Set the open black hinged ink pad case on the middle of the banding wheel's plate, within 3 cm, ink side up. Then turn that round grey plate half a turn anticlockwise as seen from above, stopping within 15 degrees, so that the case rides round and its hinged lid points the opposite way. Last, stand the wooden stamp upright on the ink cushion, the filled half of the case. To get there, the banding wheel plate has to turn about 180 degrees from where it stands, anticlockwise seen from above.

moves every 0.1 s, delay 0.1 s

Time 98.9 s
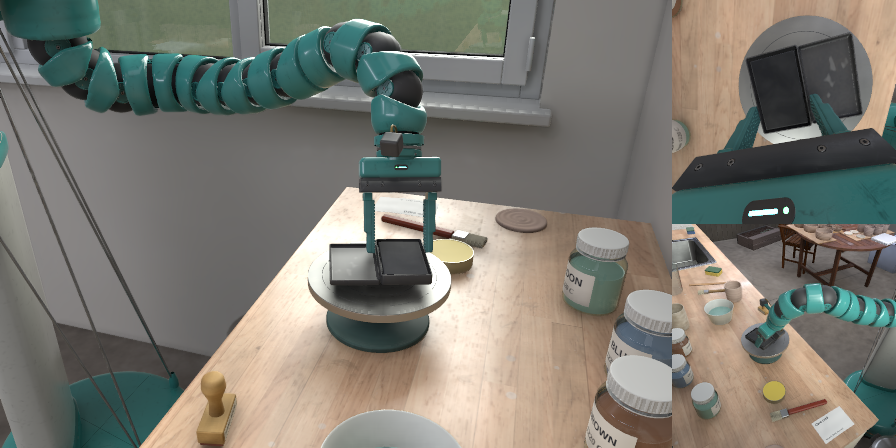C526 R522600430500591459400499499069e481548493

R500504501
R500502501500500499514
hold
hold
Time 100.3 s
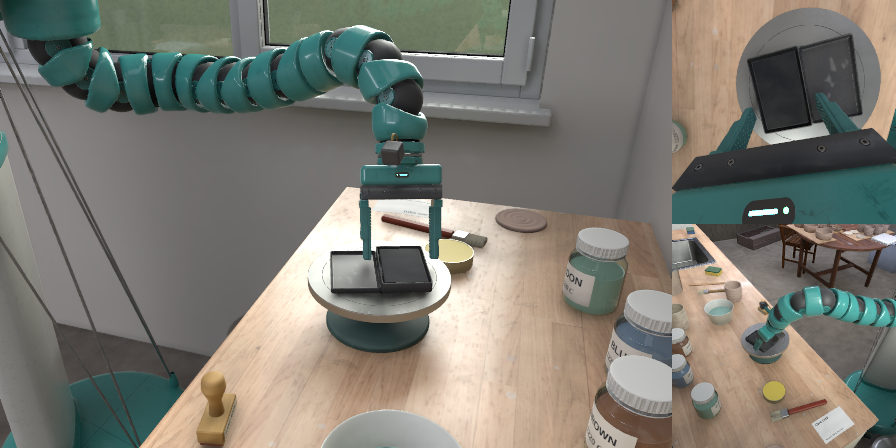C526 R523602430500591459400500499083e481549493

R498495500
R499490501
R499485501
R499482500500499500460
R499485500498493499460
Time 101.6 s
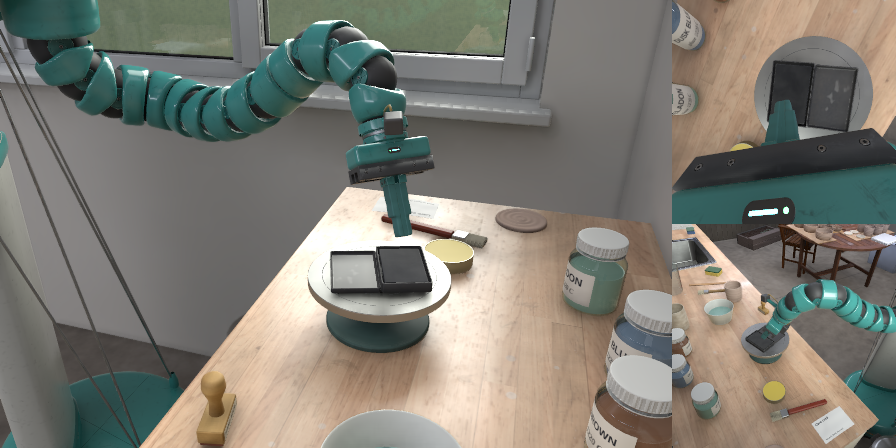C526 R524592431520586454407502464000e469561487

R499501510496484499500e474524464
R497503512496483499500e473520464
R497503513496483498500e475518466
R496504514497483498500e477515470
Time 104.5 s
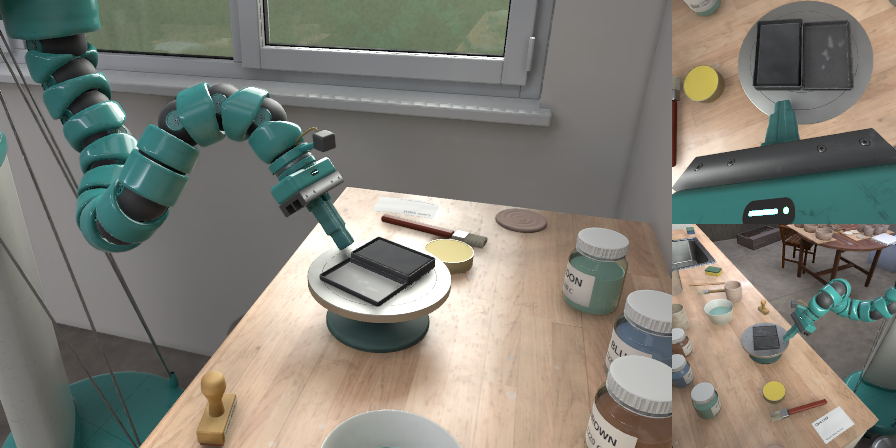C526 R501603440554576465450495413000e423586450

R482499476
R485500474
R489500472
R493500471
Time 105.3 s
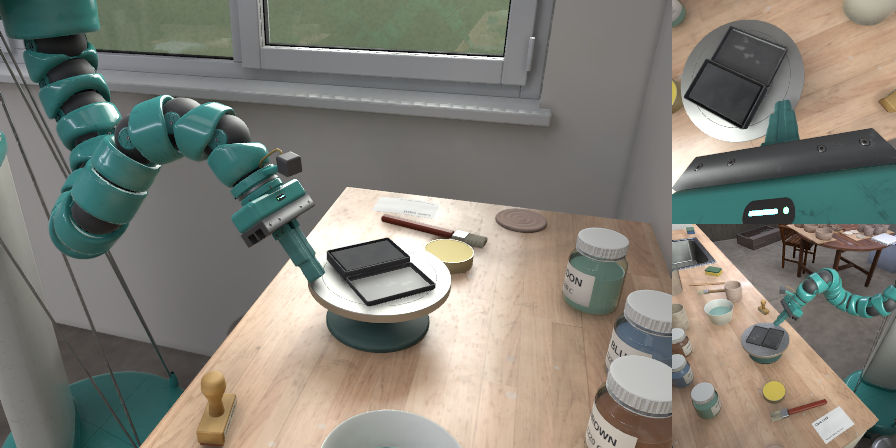C526 R494603417554576465451496413000e416585441

R516499475
R518499478
R520500483
R520500487
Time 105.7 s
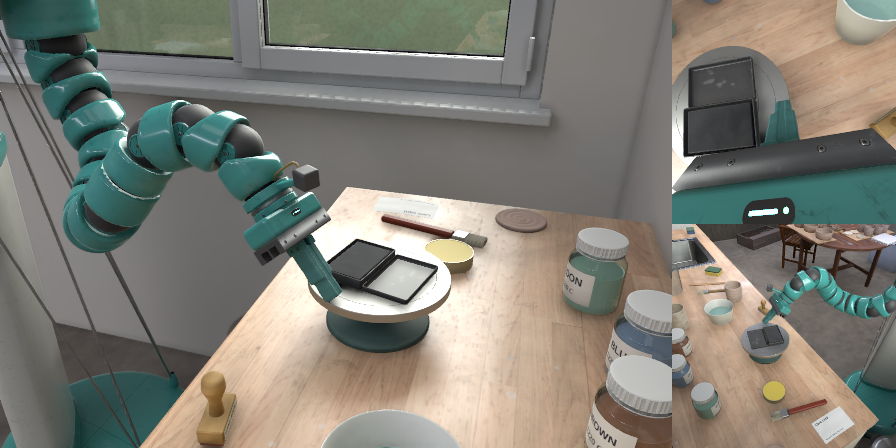C526 R501603406554577466451496413000e424584440

R518500492
R515500495
R510499498
R505499500
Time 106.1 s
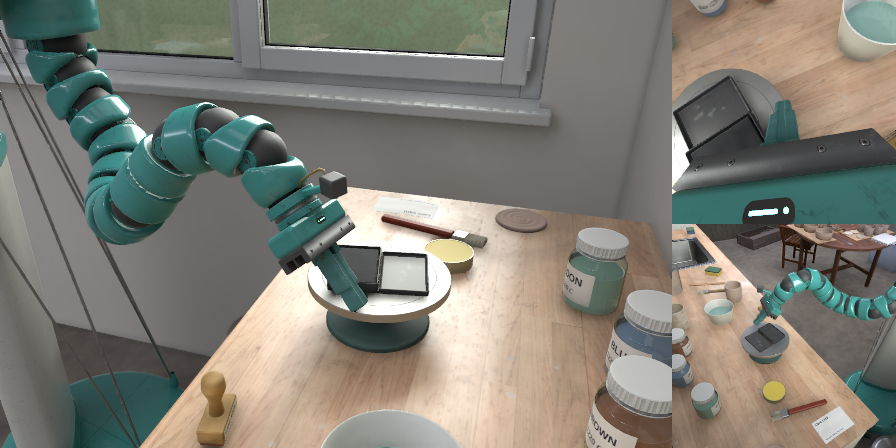C526 R508603402554576465450496413000e431583442

R502499501
hold
hold
hold
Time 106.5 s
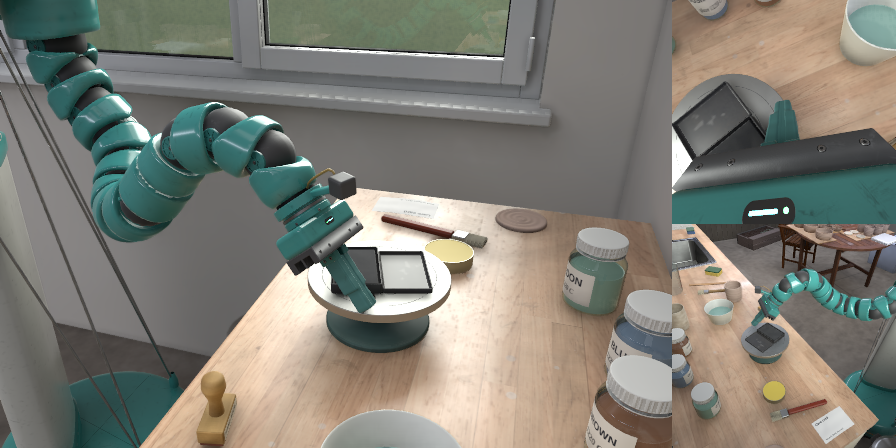C526 R510603402554576465450495413000e432583443

R499496501
R499492501
R497489500
R494486498
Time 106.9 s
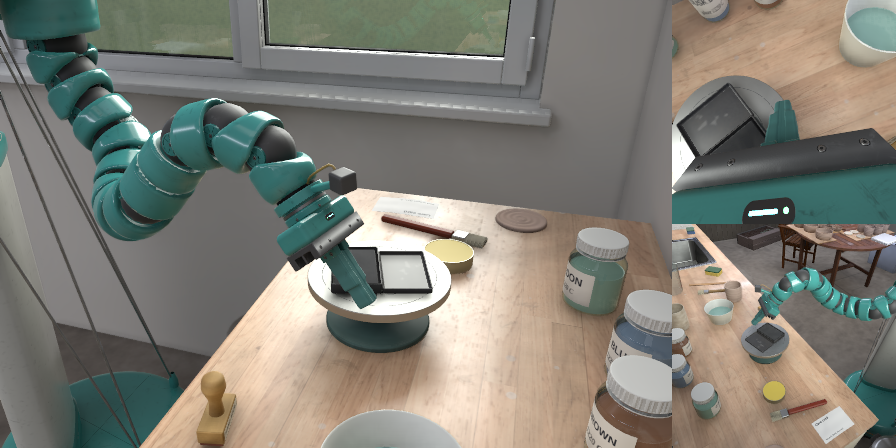C526 R510600402554576465450495413000e432581442

R484482493500501499500
R474479487500502498540
R462482480500502498540
R455488476500502498540
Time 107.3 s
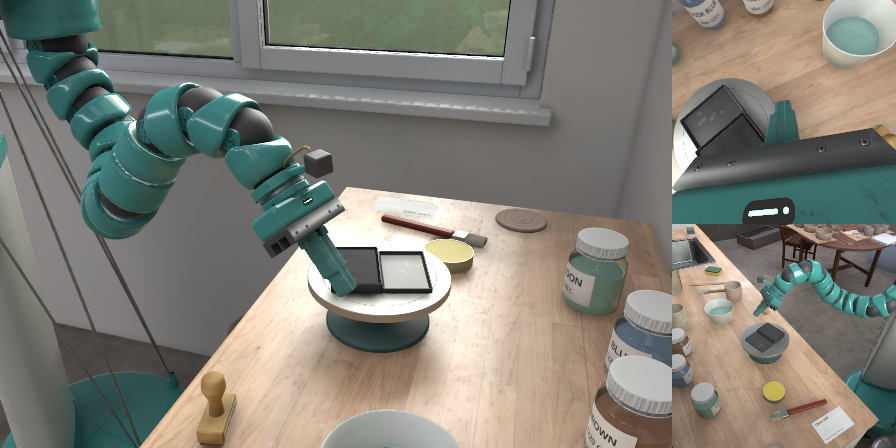C526 R499593396554575463448496415000e423577437

R451494475501502498540
R451498475501502498540
R451502475500502498540
R452506475500502498524
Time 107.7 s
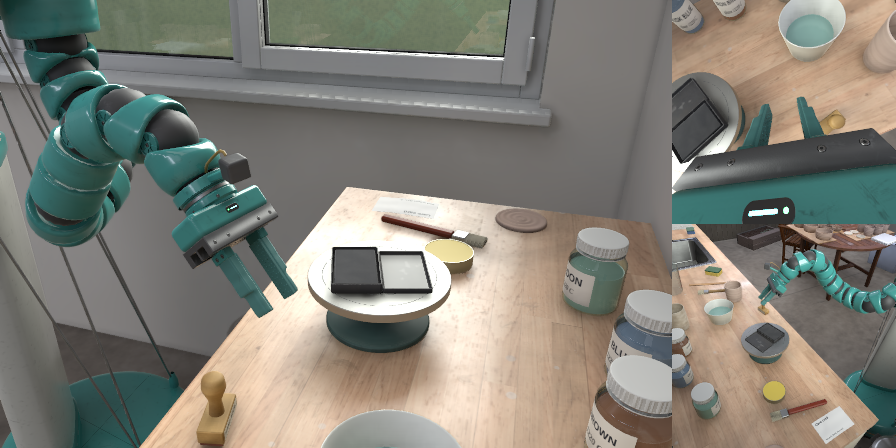C526 R478592386555574462445498416054e403577430

R457509478501502498500
R463511482501502499500
R475511488
R487509494500501500500
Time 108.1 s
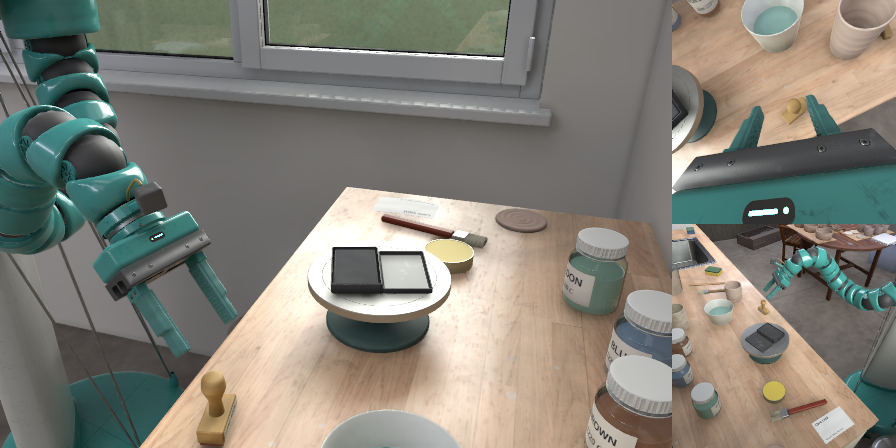C526 R463597378556573461443500418060e389581428

R495504498
R499500500
hold
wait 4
R501499502
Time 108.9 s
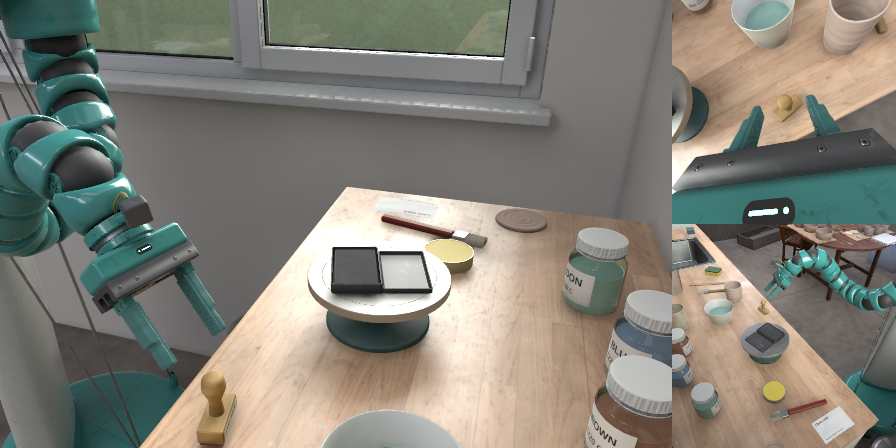C526 R462598377555573461443500418060e388581428

hold
hold
hold
R501503500
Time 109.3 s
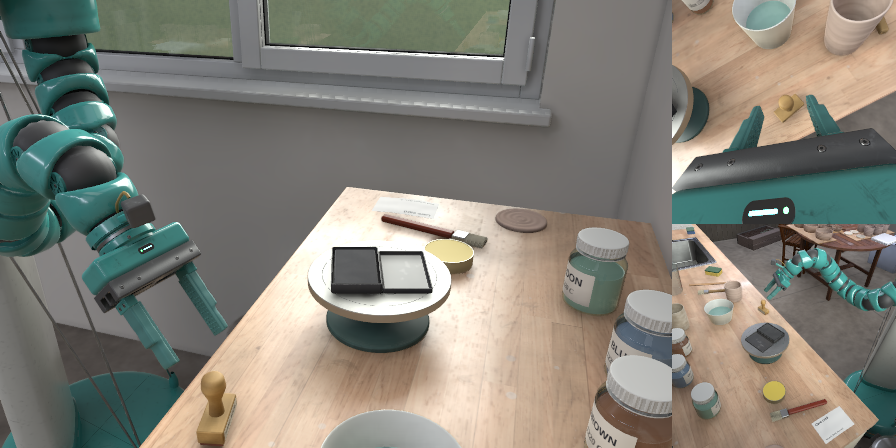C526 R462598377555573461443500418060e388581428

R502507499
R505514497
R508520496
R510523495
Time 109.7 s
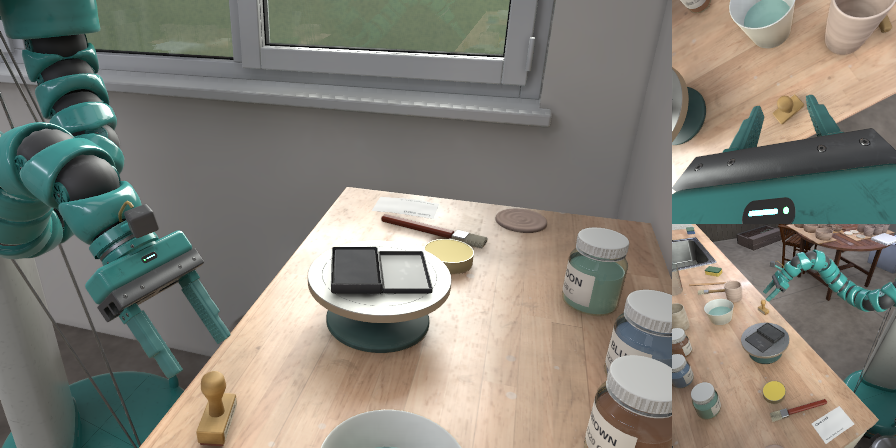C526 R464603376556573461443500418060e391585429

R509523495
R506517496
R504509498
hold
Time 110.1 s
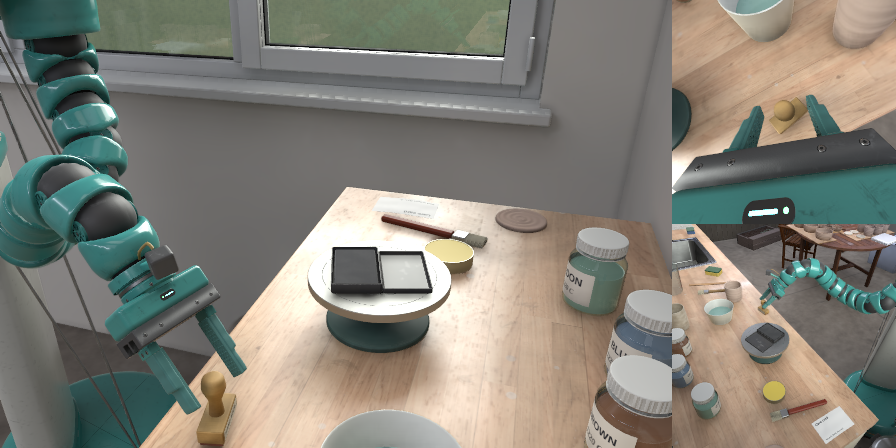C526 R468612373555574461443500418060e394590430

R500500501
R499499501500500499460
R499499501500500499460
R499499501500500500460
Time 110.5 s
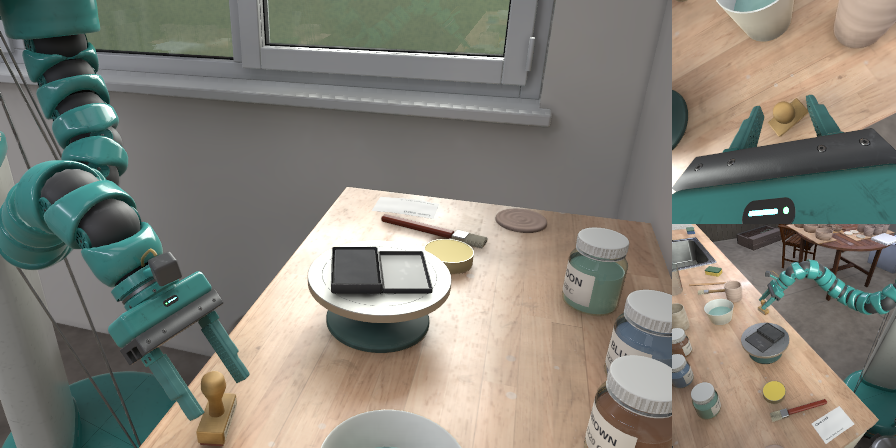C526 R468612373556573461443500418059e394590430

R500499501500500500460
R500498501500500500472
hold
hold
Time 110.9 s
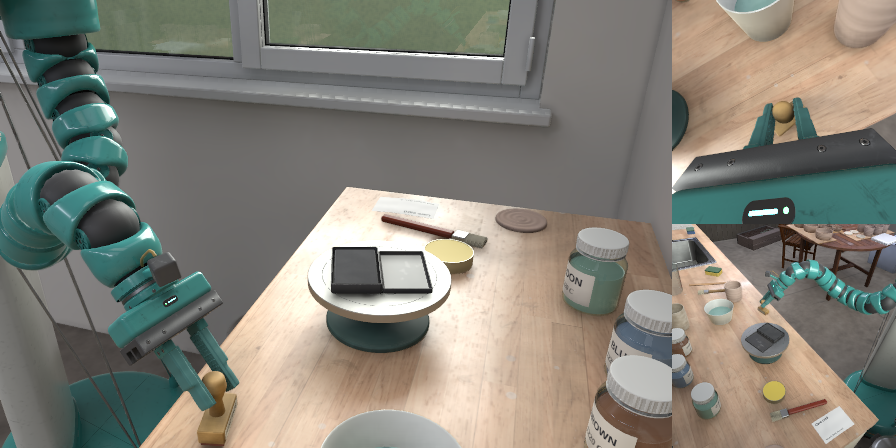C526 R468612373556573461443500418025e394590430

hold
R500494502
R501487503
R504476507
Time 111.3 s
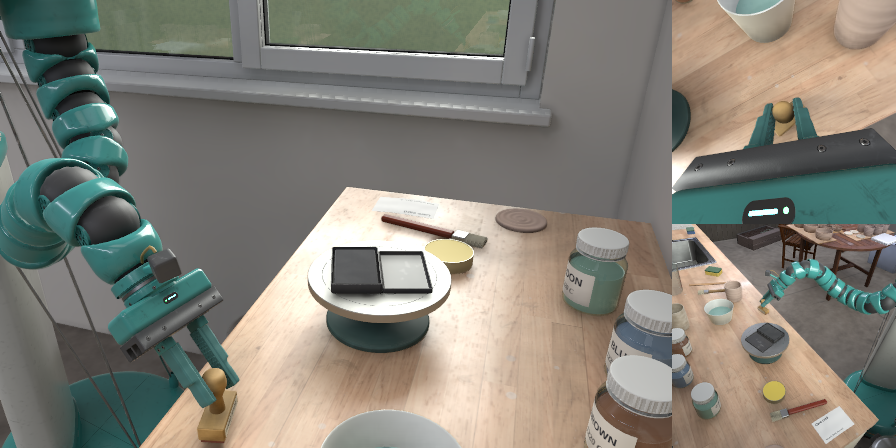C526 R468610374556573461443500418025e394589430

R509467513
R516464521
R522465528
R526468534500499500500
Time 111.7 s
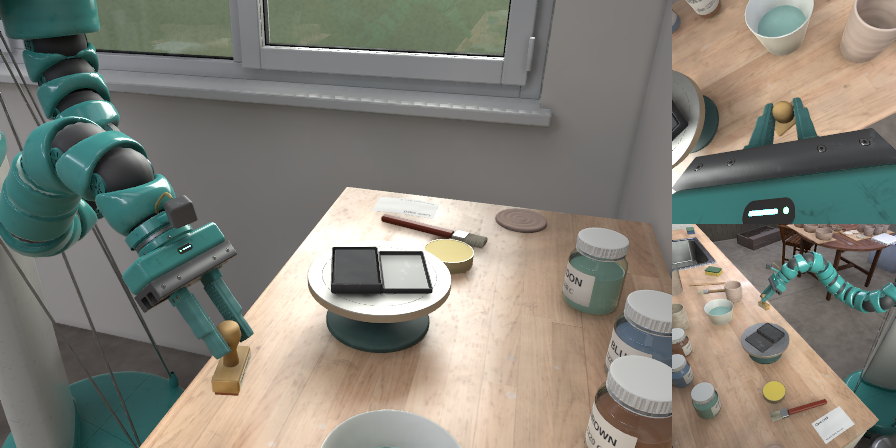C526 R475596382556573461442500418025e400580430

R529473538
R530478539
R531480539
R531483540
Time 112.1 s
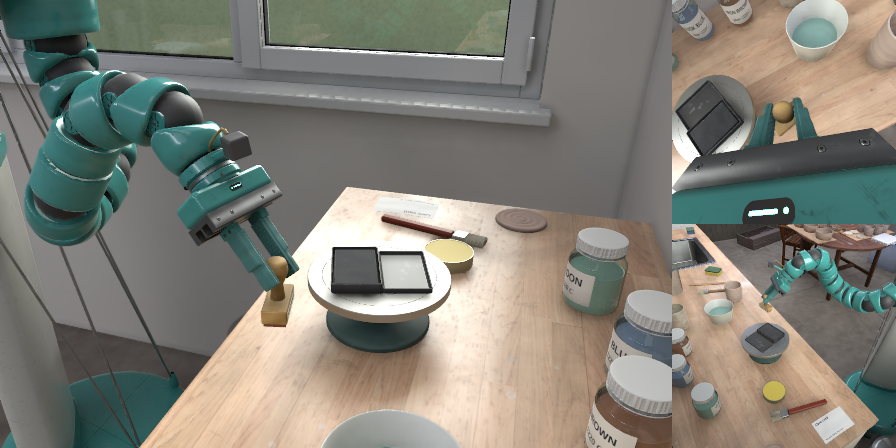C526 R488586398556573461443500418025e411574433

R532485541e530486517
R532488542e530490520
R535494539499498501500e535494523
R531501536e531501521
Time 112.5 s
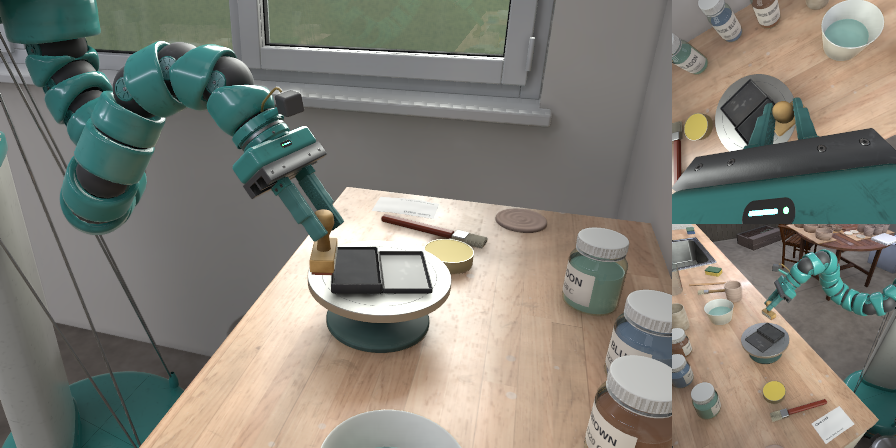C526 R502581415556573462444500417025e425569441

R521506530
R512510518
R504510507
R499506501
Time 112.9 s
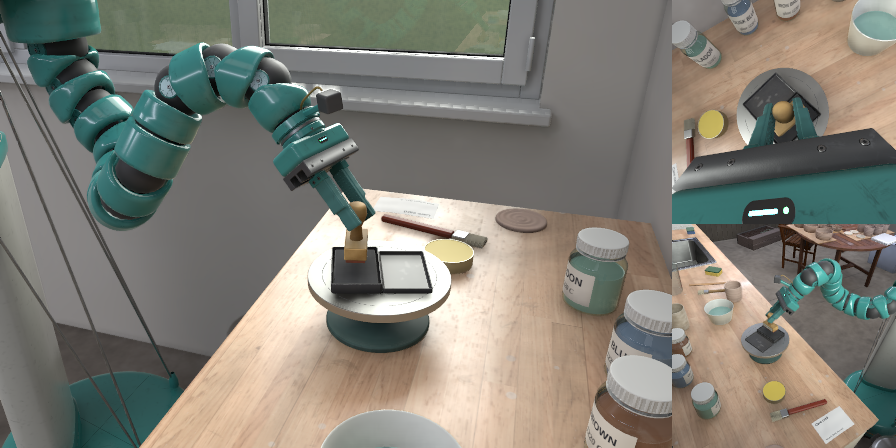C526 R509585423556573462444500417025e431572446

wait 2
R499498501
hold
R498500501
R498502501
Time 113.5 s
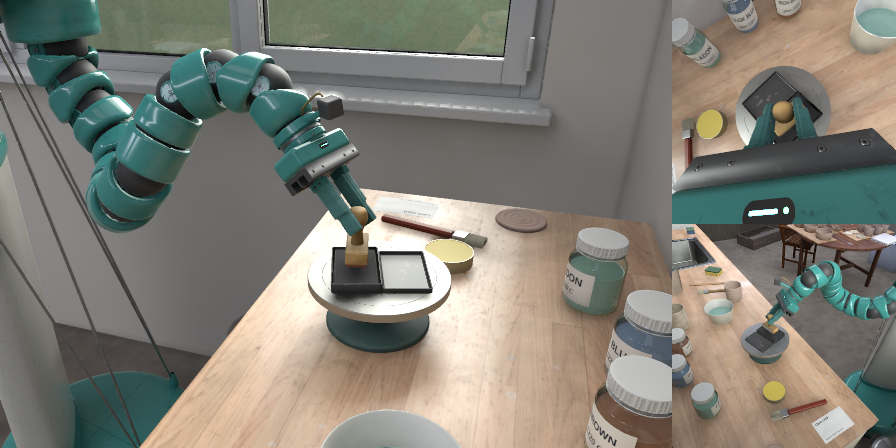C526 R509585423556573462444500417025e430573446

R498505501
R498507501
R498506501
R498504501500500500536
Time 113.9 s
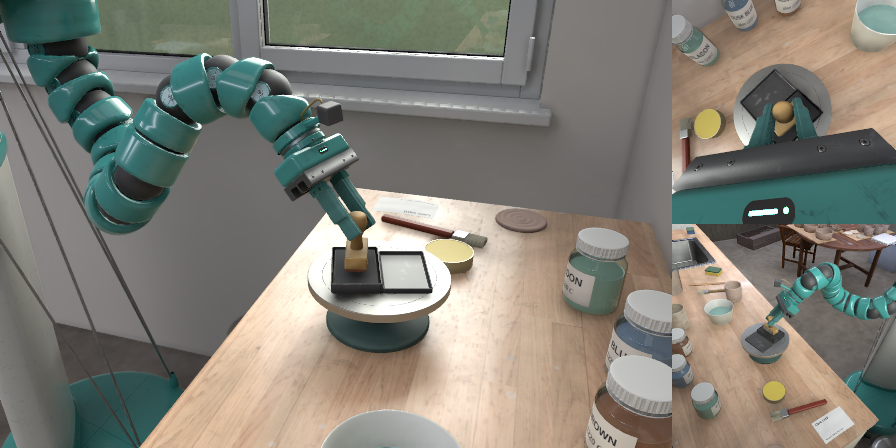C526 R509588423557573462444500417025e429575446

R498502501
hold
hold
hold
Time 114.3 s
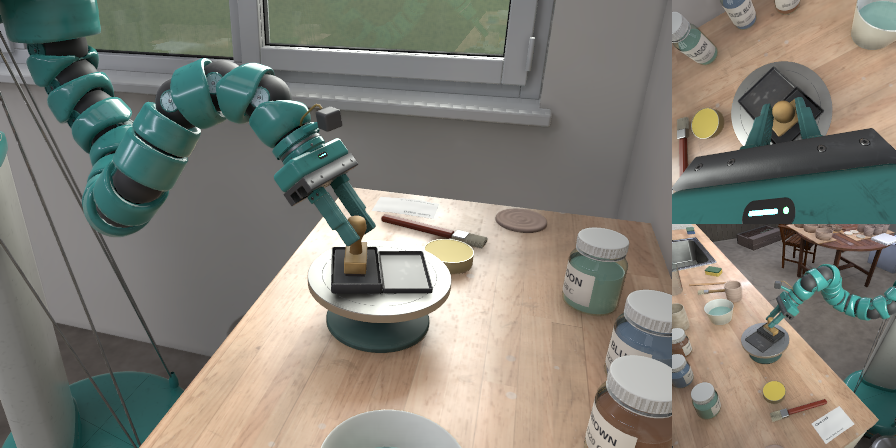C526 R509589424556573462444500417053e429575446

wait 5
R498499501
hold
hold
hold
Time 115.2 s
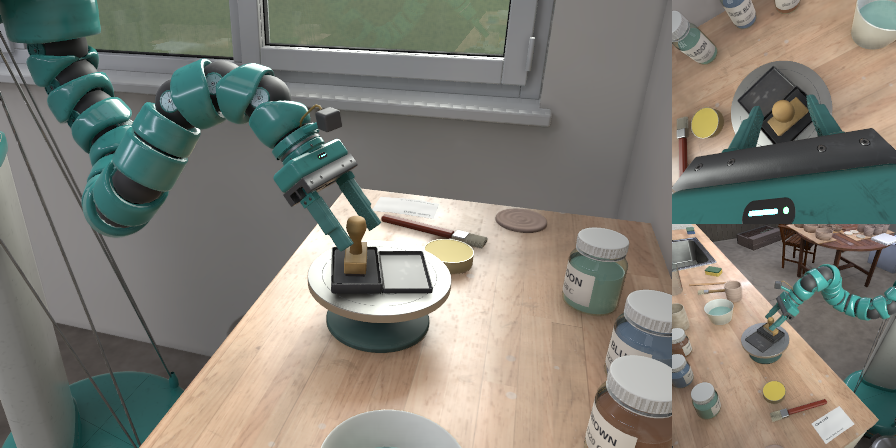C526 R508589424556573462444500417061e429576446

R496493502
R494486503
R491474505
R488464507e498474495
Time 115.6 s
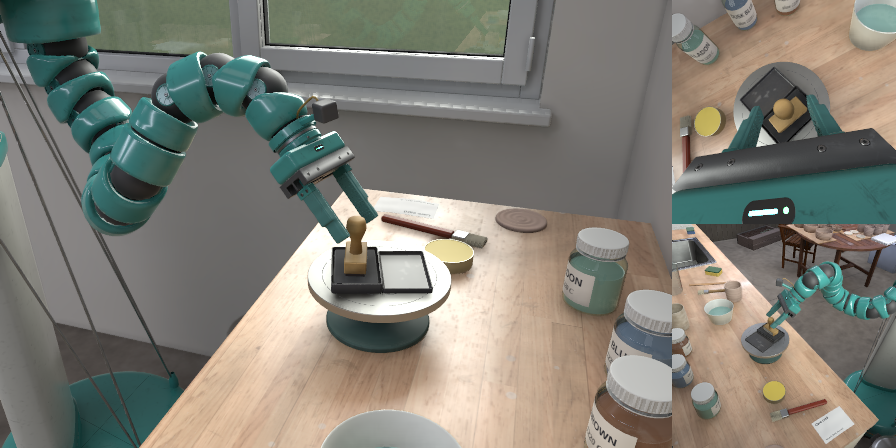C526 R506584425556573462444500417061e429572445

R487458508e495462497
R487461508e490461501
R490470507e492471503
R493482505e495485502
